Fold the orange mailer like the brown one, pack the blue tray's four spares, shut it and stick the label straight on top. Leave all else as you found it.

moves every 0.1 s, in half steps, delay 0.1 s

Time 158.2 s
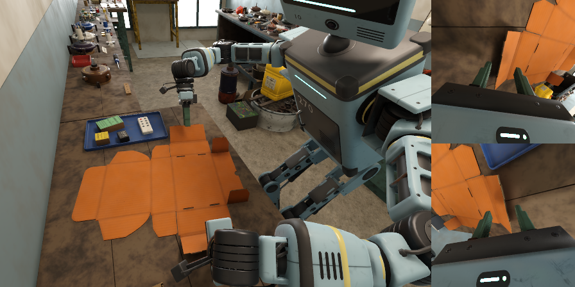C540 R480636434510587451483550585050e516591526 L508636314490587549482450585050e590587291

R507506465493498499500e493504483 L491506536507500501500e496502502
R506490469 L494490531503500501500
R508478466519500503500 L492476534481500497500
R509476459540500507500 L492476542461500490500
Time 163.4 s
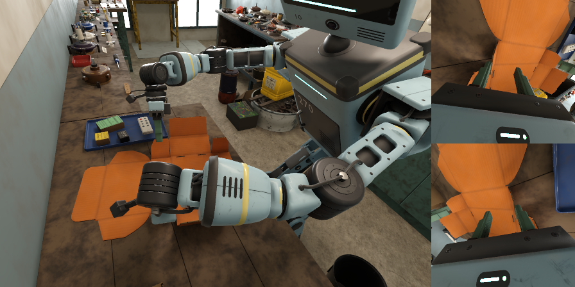C540 R460627398509588453482548586050e505585482 L475627339489588547482452586050e558582317

R494504537497500497500 L509502459506500500500
R488526564 L513524434
R489544566493500499500 L515546437505500502500
R493538540 L510540461
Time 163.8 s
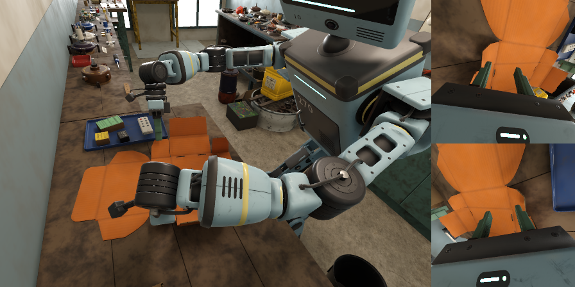C540 R459628402510588453482548586050e505585486 L476628334490587548482451585050e558583316

L503516486
R502500499
hold
R500504500 L499502503
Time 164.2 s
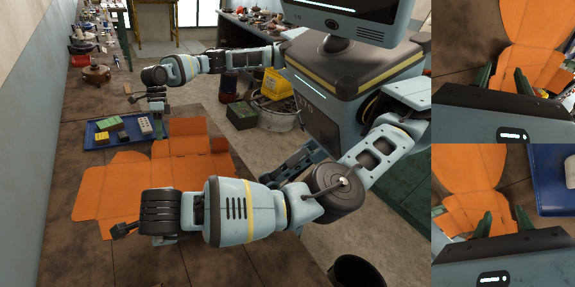C540 R459633407510586451482550585050e506589491 L477633329489587549483450585050e559585315

R502514488497500499500 L496514510504500500500
R505524476493500499500 L494524522507500501500
R506514469 L493514529
R506494469 L492494534
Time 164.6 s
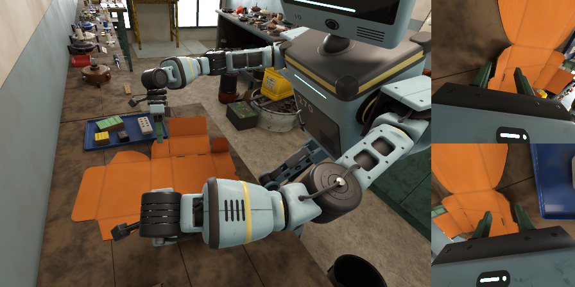C540 R459637404511585448483553583050e506591488 L477636332489585551483447583050e559587317

R505476470503502501500 L494476531
R506472469 L494470531497500499500
R508476462504500500500e496474465 L492476538495500498500
R510488452504500500500 L490488548e491488510
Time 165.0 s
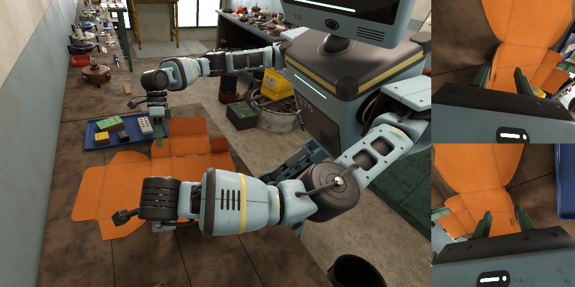C540 R461632398510586449483552584050e505588482 L475632339489586550483449584050e558586318

R511502448503500501500 L489504552
R511516448 L489516550
R509528455 L491528545500500500500
R506534463 L491534536
